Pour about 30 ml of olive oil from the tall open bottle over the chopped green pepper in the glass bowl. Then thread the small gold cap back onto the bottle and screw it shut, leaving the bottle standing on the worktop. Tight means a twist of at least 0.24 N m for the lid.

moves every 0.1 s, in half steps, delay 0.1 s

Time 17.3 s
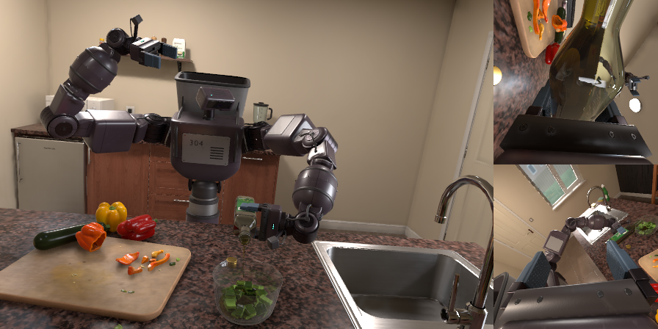C513 R433485542595522477470538413094e340546544 L504592475401501514500400507062e566543539

L500504500493500500500
L499502502493500500500
L501500503494500501500
hold
L500498500499500502500
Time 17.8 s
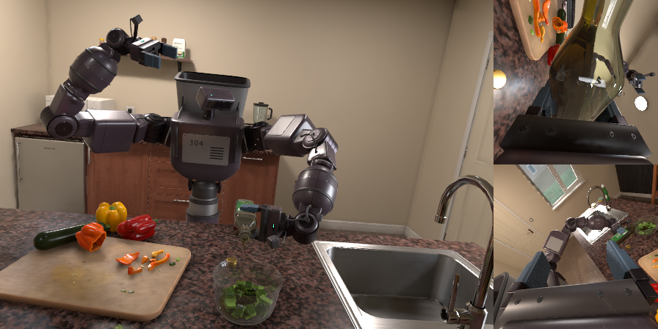C513 R433485542595522477470538413094e340546544 L505593476401502514500401513062e567544539

hold
L499498502500500500500
hold
hold
hold
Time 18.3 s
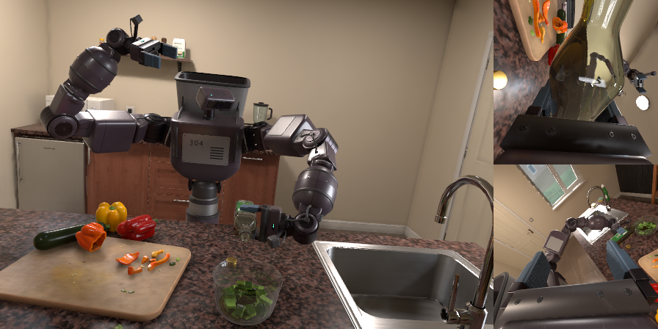C513 R433485542595522477470538413094e340546544 L504593476401502514500401514062e567544539

hold
hold
L500496500
hold
hold
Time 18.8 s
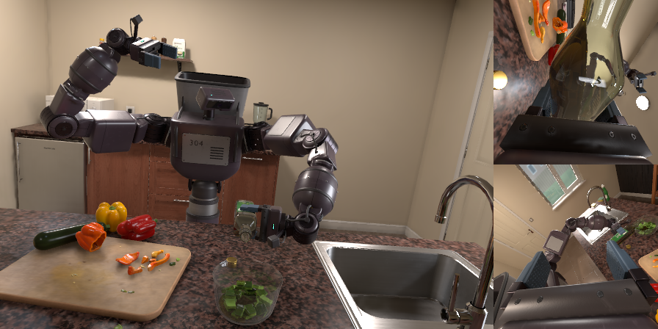C513 R433485542595522477470538413094e340546544 L505593475401502514500401514062e567544539

hold
hold
hold
hold
hold
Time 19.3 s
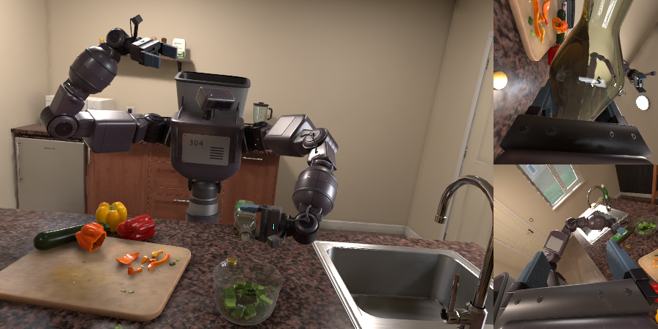C513 R433485542595522477470538413094e340546544 L505593475401502514500401514062e567544539

hold
hold
hold
hold
hold
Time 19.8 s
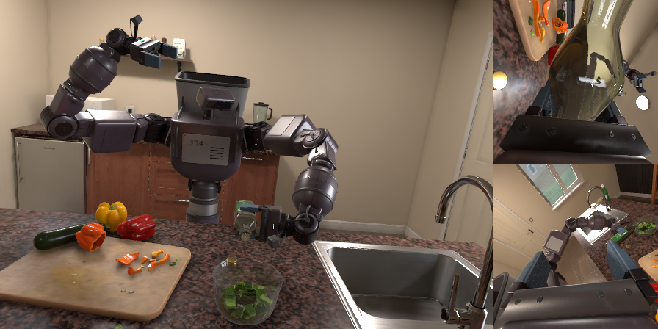C513 R433485542595522477470538413094e340546544 L505593475401502514500401514062e567544539

hold
hold
hold
hold
hold
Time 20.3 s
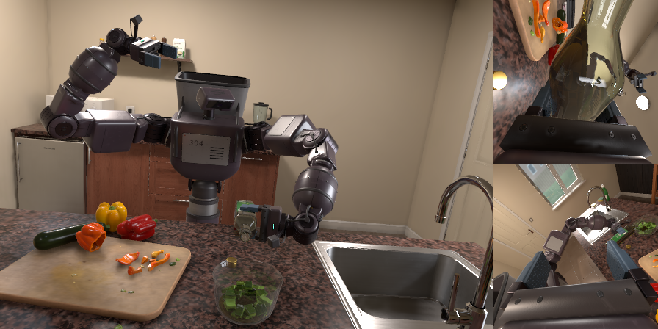C513 R433485542595522477470538413094e340546544 L505593475401502514500401514062e567544539

hold
hold
hold
hold
hold
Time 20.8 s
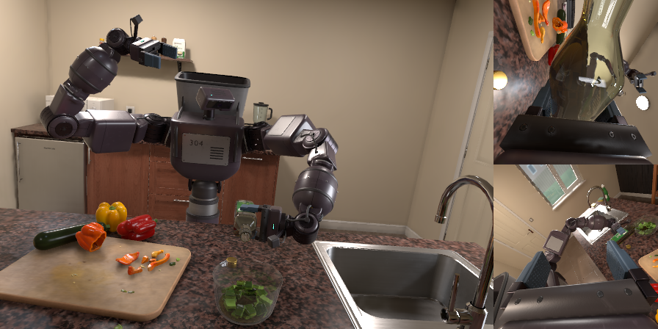C513 R433485542595522477470538413094e340546544 L505593475401502514500401514062e567544539

hold
L500498500497500501500
L498498499493500500500
L499500497484500499500
L500500500476500501500e500494500
